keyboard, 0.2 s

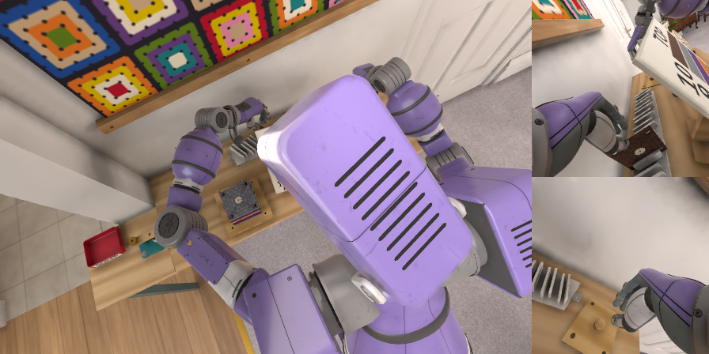R 177 811 570, 0 100 0, -24 0 97, 13, tips 15 33 124, 24 61 126, 7 61 125, -10 41 65. L -146 794 477, 9 99 10, -64 14 -75, 11, tips 15 -34 124, 24 -60 125, 7 -61 125, -10 -40 66. Base. Camera 926, -15 93 34, 99 16 0

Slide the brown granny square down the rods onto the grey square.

R> x1 L> a1 f13 s1 x1
